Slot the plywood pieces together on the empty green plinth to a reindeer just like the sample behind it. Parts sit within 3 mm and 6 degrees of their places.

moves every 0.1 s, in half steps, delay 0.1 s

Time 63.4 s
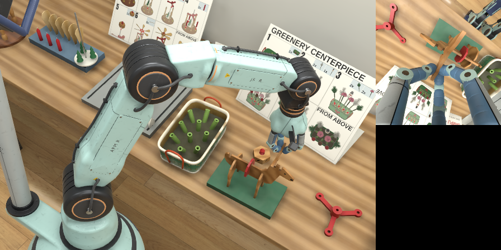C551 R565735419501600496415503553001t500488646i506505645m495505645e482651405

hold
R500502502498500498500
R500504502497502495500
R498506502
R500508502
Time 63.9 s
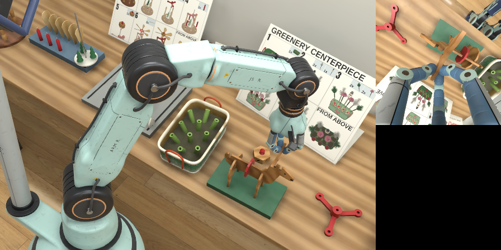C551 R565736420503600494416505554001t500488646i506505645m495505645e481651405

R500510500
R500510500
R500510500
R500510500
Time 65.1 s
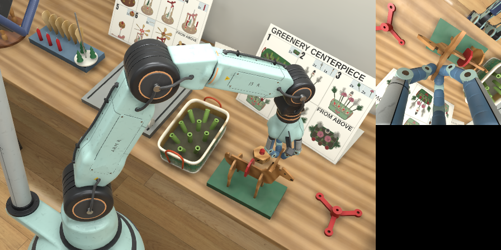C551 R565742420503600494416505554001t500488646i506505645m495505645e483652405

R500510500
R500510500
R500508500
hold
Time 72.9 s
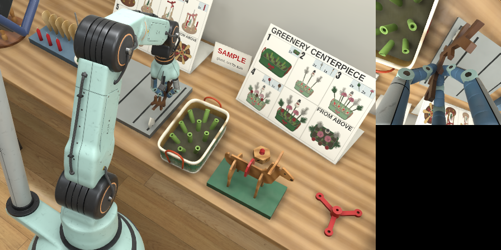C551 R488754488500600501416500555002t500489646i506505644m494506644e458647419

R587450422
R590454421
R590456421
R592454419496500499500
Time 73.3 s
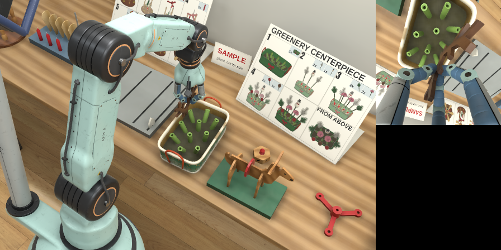C551 R507744471500600500416500554002t500489647i506505644m494505644e458644410

R592456419t500519489i489486490m510486490
R592458417
R592462419
R592464419496500497500
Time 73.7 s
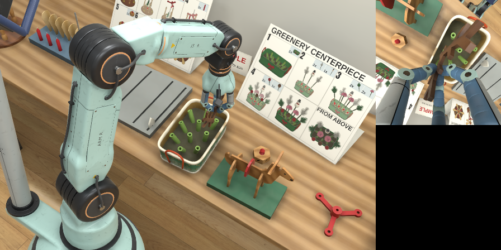C551 R530734450500600498416501554002t500489647i506505644m494505644e460643406

R594466419i490486490m509485491
R594470417496498499500
R595472415i491486491
R597478414
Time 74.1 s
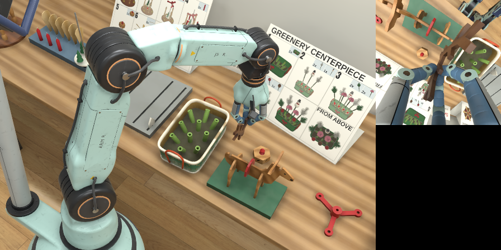C551 R550727433500600497416502554002t500489647i506505644m494505644e468645406

R595484415
R585498426t500520488i492485491m508485492
R570512439
R544522461
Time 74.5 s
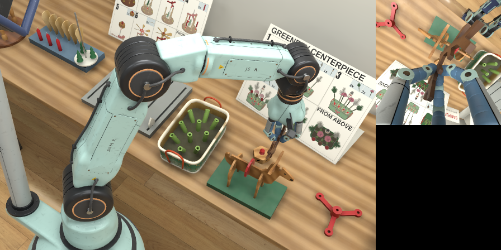C551 R567727418500600497416502554002t500489647i506505644m494505644e481650404

R522524482
R505516495498500498500
R500506500i493485492m507485492
hold
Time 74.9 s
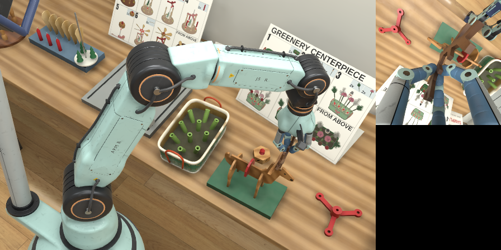C551 R568730416501600496416503553002t500489647i506505644m494505644e483651403

hold
hold
R502502502497500495500
R501504504495502493500
R499508504
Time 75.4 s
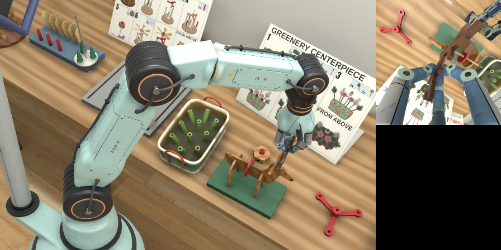C551 R568730417503600495416506554002t500489647i506505644m494504644e482651404

R500510502
R502512500t500521487i494485493m506485493
R500512500
R500512500
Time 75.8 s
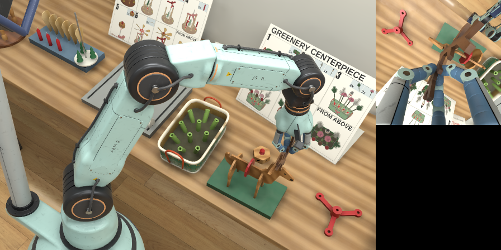C551 R568732417504600494416507554002t500489647i506505645m494505645e483651404

R500510500
R500510500
R500510500
R500512500
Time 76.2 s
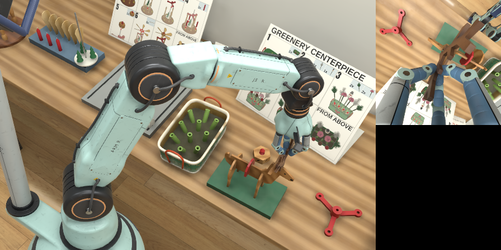C551 R568735417504600494416507554002t500489647i506505645m494504645e483652404

R500512500
R500510500
R500510500
R500510500
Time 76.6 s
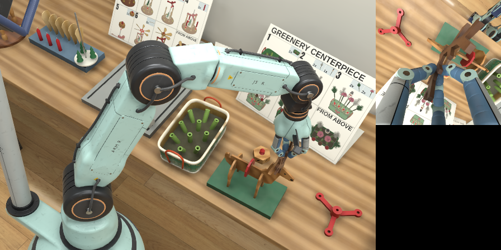C551 R568737417504600494416507554002t500489647i506505645m494504645e484652404

R500512500
R500510500
R500510500
hold
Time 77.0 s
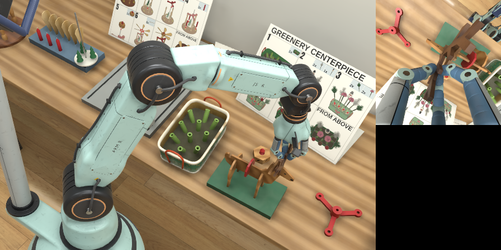C551 R568740417504600494416507554002t500488647i506505645m494504645e484652405

Rt500522486
hold
hold
Rt500512494i496494497m504494497
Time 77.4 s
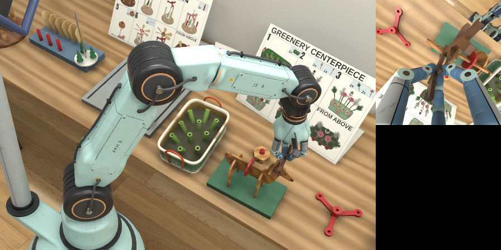C551 R568740417504600494416507554002t500488647i506504645m494504645e484652405

Rt500500501i499500500m501500500
Rt500498500i502501500m498501500
Rt500496500i504502500m496501500
Rt500492499i509504500m491504500
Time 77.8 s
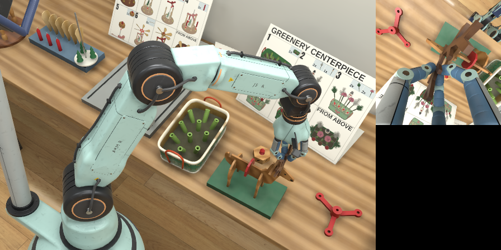C551 R568740417504600494416507554009t500485647i509506645m491506645e484652405

Rt500491499i510505501m489505501
Rt500495499m492504501
hold
R498498500t500501500m498501501
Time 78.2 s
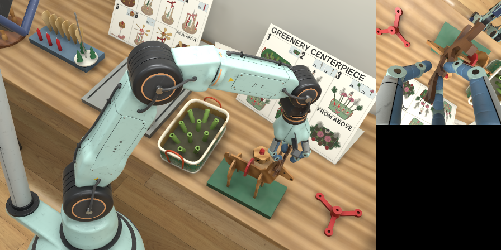C551 R568740417504600494416507554025t500478646i517511646m483510646e484652405

R498496502i501500501
R497488504
R498480502
R498460500
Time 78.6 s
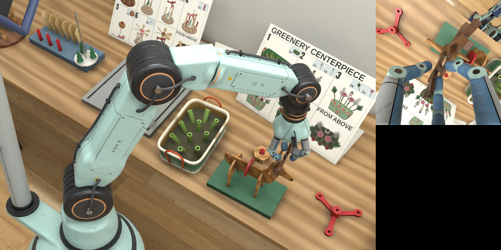C551 R568738418504600494416507554026t500479646i518511647m482511647e483652405

R500436500
R493414505
R481398513
R456406529
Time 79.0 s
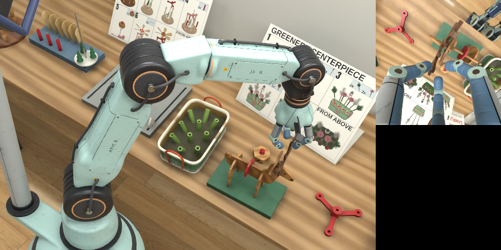C551 R566720419504600494416507554026t500479646i518511647m482511647e479649404

R428430548502500502500
R410466559
R403496566
R400522567502500502500
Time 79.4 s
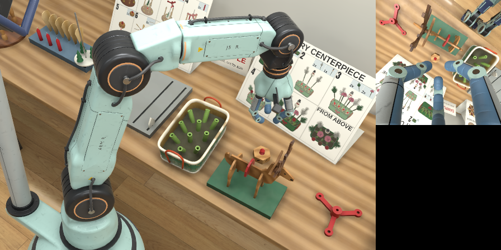C551 R548711431504600495416506554026t500479646i518511647m482511647e464644403

R401536565
R403546564504500503500
R403552564
R408556561504500503500
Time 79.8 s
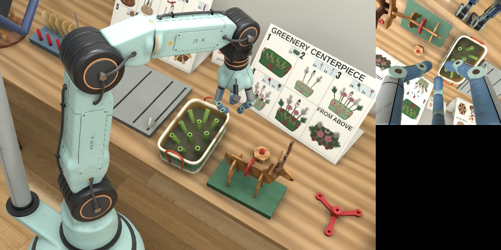C551 R524722446503600496416505554026t500479646i518511647m482511647e453641401

R412560559
R412564559504500503500
R412564559
R410568559504502503500
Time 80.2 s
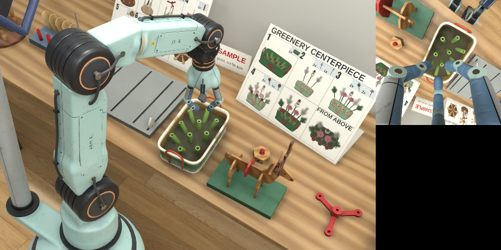C551 R505735459503600497416504554026t500479646i518511647m482511647e450640400

R414572558
R419572556504500503500
R416574558
R417576556504500503500
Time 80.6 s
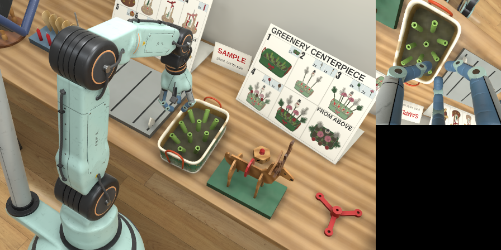C551 R487751471502600498416502555026t500479646i518511647m482511647e452641405

R417580554
R426576550504500503500
R438568542
R456554531
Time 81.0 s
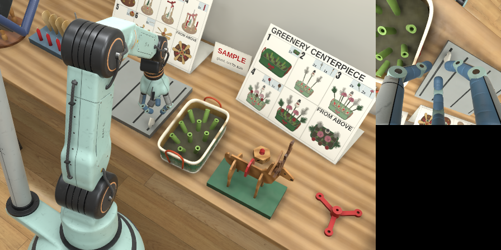C551 R473764480501600499416501555026t500479646i518511647m482511647e454645417

R474538518
R488522508
R495508503
hold
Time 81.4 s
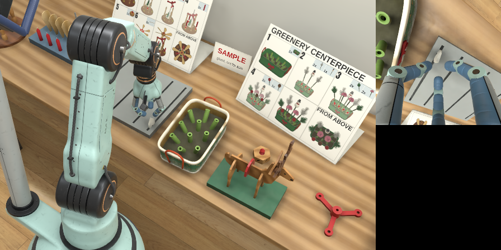C551 R469770483500600500416500555026t500479646i518511647m482511647e454647421

hold
hold
R500510498t500498500i502501500m499501500
R500522498
R500536498m499501500
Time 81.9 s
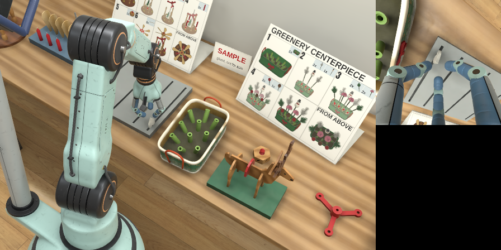C551 R469772483500600500416500555029t500477646i519511647m481511647e455648423

R500544498
R500538498
R500526500
R500512500
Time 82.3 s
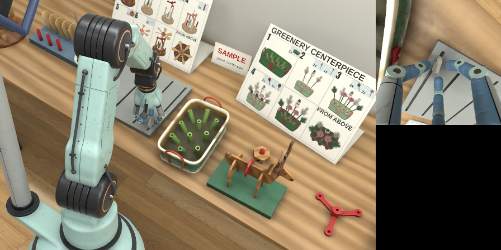C551 R469780482500600500416500555030t500477646i520512647m481512647e456651428

hold
hold
R500500500t500505500i495497500m504497500
hold
Rt500505500i495497500m504497500
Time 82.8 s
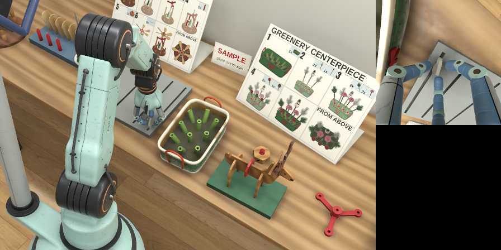C551 R469780482500600500416500555023t500480647i517510647m483510647e456651428

Rt500505500i495497500m505497500
Rt500505500i495497500m505497500
Rt500505500i495497500m505497500
Rt500505500i495497499m505497500
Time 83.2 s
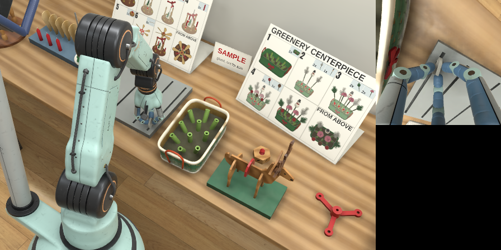C551 R469780482500600500416500555012t500486647i512507647m488507647e456651428

Rt500503500i495497499m505497499
Rt500503498i496497497m504497497
Rt500510495i489492493m511493493
Rt500516491i483489488m517489488
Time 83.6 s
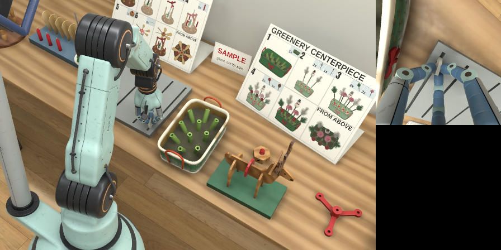C551 R469780482500600500416500555003t500487647i506505645m493505645e456651428

Rt500518490i483488488m517488488
R500498500t500518489
R500488500i485488489m515488489
R500470500t500518490m514488489
R507446495t500517491
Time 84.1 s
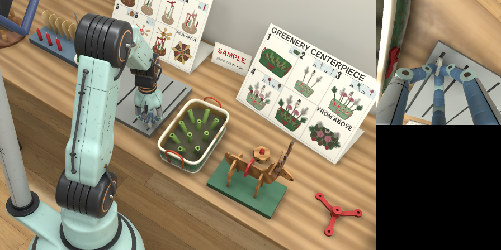C551 R469778482500600500416500555002t500488646i505505645m494505645e456649426

R517426487
R536418472i483489487m517489487
R553422457498500500500
R566434447
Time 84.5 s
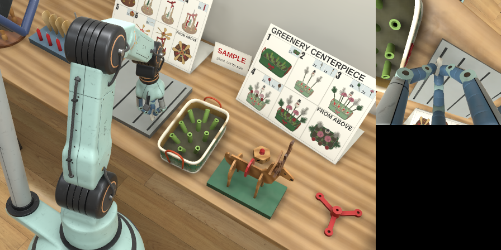C551 R475763478500600501416500555002t500488646i505505645m494505645e453644412

R573446442
R578456437
R579464435498498498500
R581472433
